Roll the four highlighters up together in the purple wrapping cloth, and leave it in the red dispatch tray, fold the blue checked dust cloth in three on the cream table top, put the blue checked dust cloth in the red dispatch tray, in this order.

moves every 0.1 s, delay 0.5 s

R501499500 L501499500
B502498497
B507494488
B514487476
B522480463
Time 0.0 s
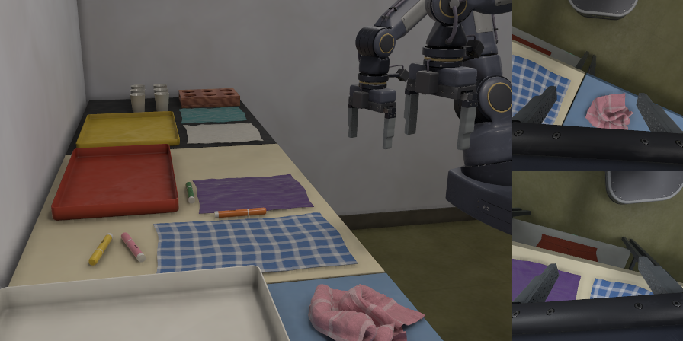C518 R567589579500600500552500415110e623485612 L580564494500600500552500415110e656489485

B528474453
L500500501 B534468442
B537464435
B542459426
B544456421
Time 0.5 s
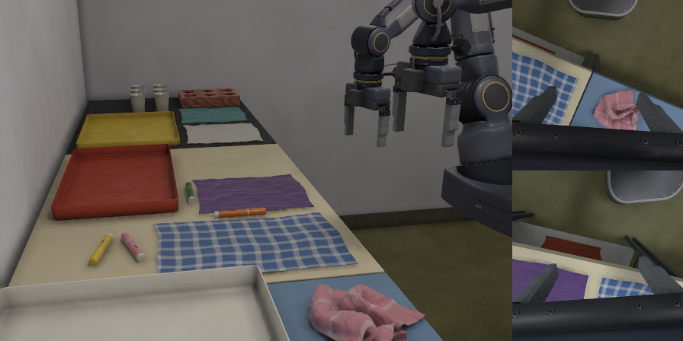C518 R563588587500600500547500412110e620485616 L570564501500600500547500412110e645489488

B545454419
B545454419
B545455420
B543458424
B540461430
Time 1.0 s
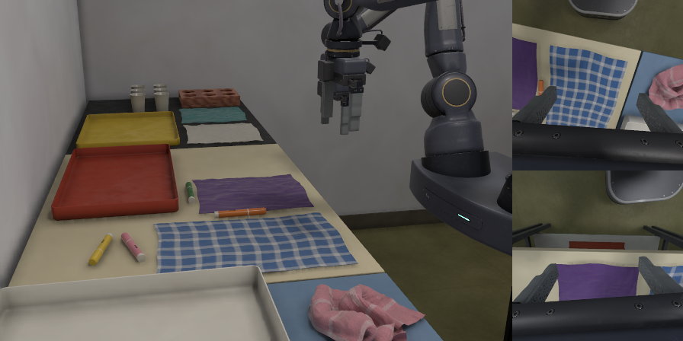C518 R548588620500600500525500403110e610485635 L534564536500600500524500403110e604489504

B536465436
B531471446
B525477457
B520482467
B512489480
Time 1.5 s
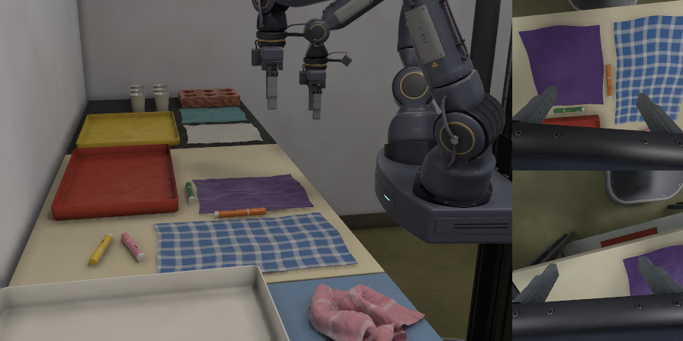C518 R541589663500600500497500400110e606485659 L505564585500600500496500400110e563489536

hold
R501499498
hold
hold
hold
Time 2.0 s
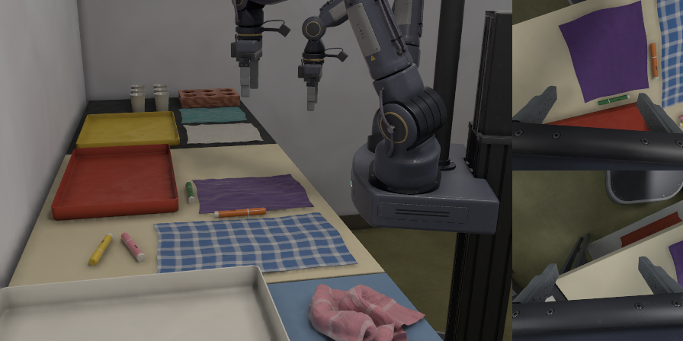C518 R543589685500600500482500402110e606485672 L495564614500600499482499402110e546489556

hold
hold
R500499498500499500460 L500500498500500500460
R495501493500496500460 L496503493499502499460
R487503486500492500460 L491507486498506499460
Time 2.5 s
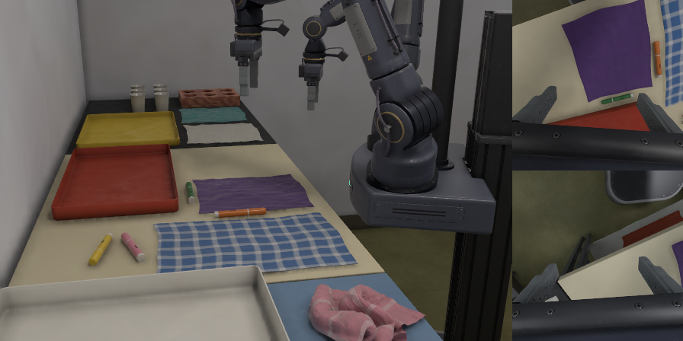C518 R543589685500600500482500402110e606485672 L495564614500600500482500402110e546489556

R475507475500484500460 L481513473497510498460
R465510465500478500460 L474518463496514496460
R460512459500474500460 L468522457495517496468
R458512457500473501464 L467523455494518496500
R457512456500472501500 L467523454494518496500
R457512456500472501500 L467523454494518495500
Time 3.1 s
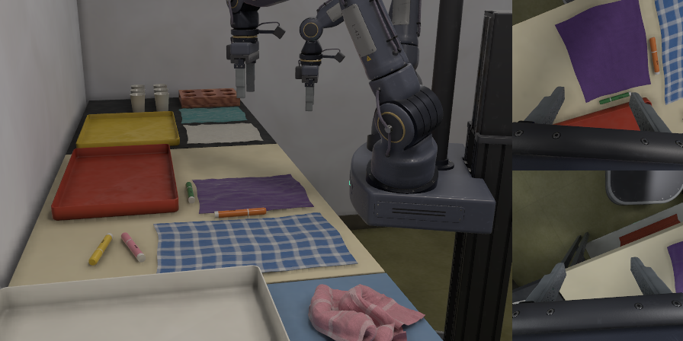C518 R537590680500600500494500400074e601486675 L491567609502600497474497404074e543490555

R457512457500472501500 L467523454494518496500
R457512457500472501500 L467523454494518496500
R457512457500472500500 L466523455494518496500
R457512457500472500500 L466523455494518496500
R457512457499472501500 L466523455494519496500
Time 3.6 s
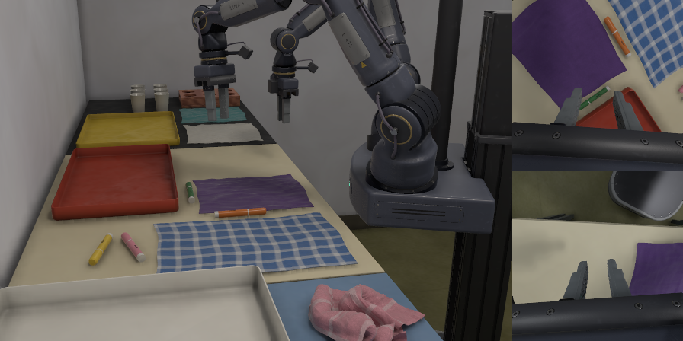C518 R515597658500600500542500409026e575491678 L474579586508599486445492417042e531497552

R457512457499472501500 L467523455494519496500
R457512458500472501500 L466523455494518496500
R456513456500472501500 L465523454494518496500
R457512457500472501500 L465523455494518496500
R458512458500472500500 L466522456494518496500
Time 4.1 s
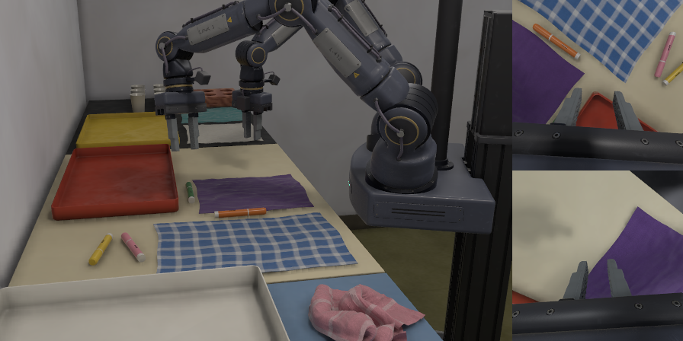C518 R492604635501600500581500442026e548503671 L456592562509596472420490440042e518508549

R458513459500473501500 L465523455494519496500
R462514463500475501500 L466524457494519496500
R471512472500480501500 L469527460494518496500
R483508483500488501500 L473528466495516497500
R492503493499495501500 L481523476496513498500
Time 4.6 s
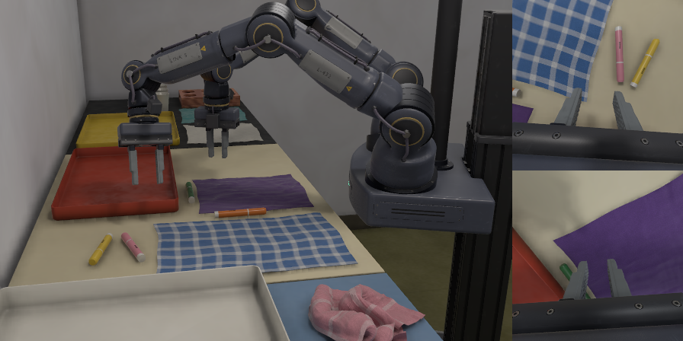C518 R470610612501600500599499489026e527521656 L438604538506592460405494470042e507524545

L489517486497509499500
L495507495498504500500
hold
hold
L502499501
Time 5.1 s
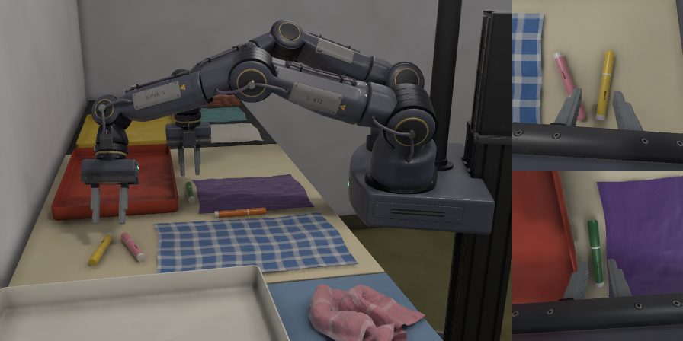C518 R457616599500600500598500519026e519536642 L423619518500587452400500499042e498545542

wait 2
L503498502
R502498501
hold
L502498501
hold
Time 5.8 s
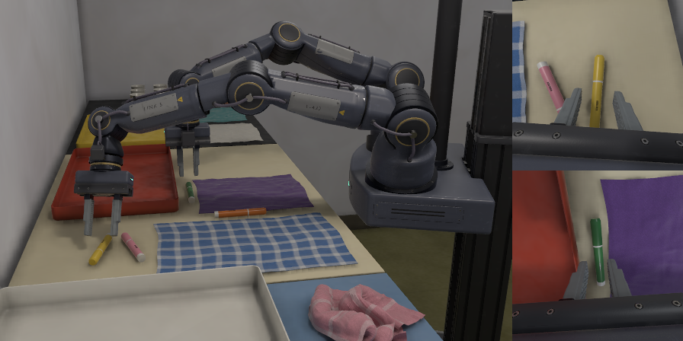C518 R457616599500600500598500518026e519536642 L421621517499587450400500503042e498549542

hold
R502507500500499500500 L501500502
R503515498 L500501503
R503520498 L499505502
R503519499 L500508500
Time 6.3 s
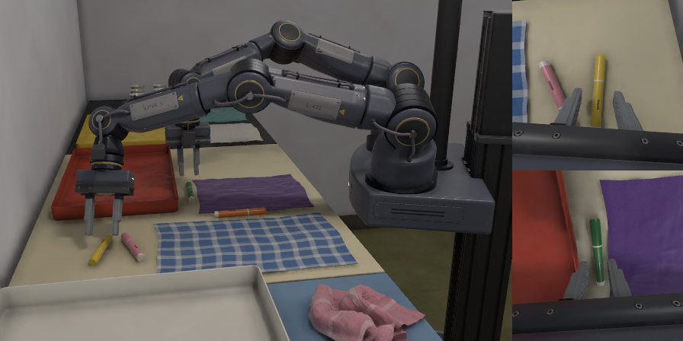C518 R457616599500600500598500518026e520536642 L422620517499587450400500503042e498548542

R502515500 L501508497
R502509500 L502506496
R501504500 L502504498
hold
hold
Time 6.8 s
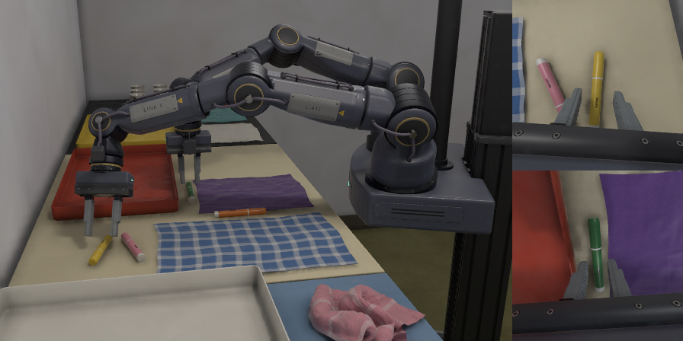C518 R457623598500600500598500519026e518539642 L421623518499587450400500503042e497550543

hold
R501500501 L501499500
R501502501501500501500 L501501498
R501504501 L502503497
R502504500 L502504497
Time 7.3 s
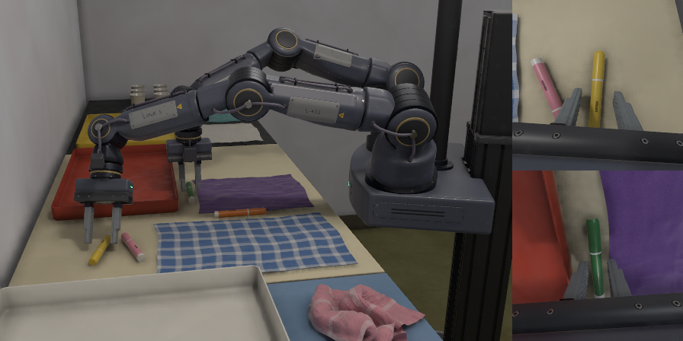C518 R457626598500600500598500519026e518541642 L421625517499587450400500503042e497552542

R502505500500501500500 L501504498
R501505500 L501504498
R501504501 L502504497
R501504501 L502504497
R502504501 L502504497
R501499501 L502499501
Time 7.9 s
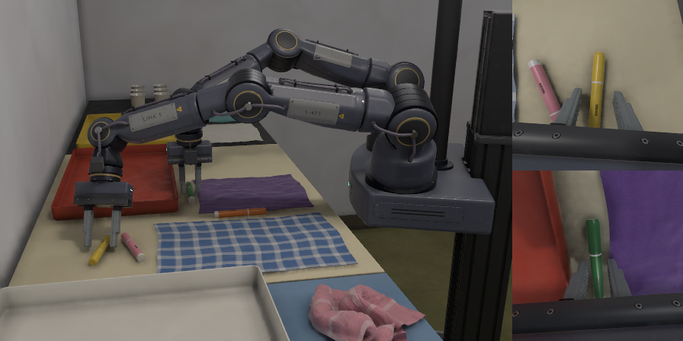C518 R458628598499600501598500519026e518541641 L421627515499587450400500503042e497554542

R501499501
hold
hold
hold
hold
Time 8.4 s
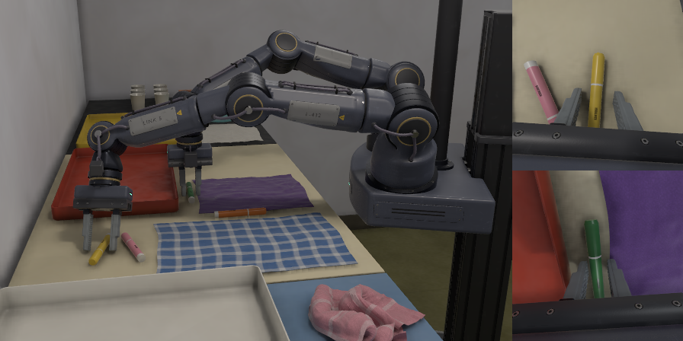C518 R458629598500600501598500518026e518542641 L421628515499587450400500503042e497555541

R501497500 L502498500
R501494500500500500474 L502497500500500500460
L501497500500500500460
L501498501500500500460
L502499501
L502498501500500501464
hold
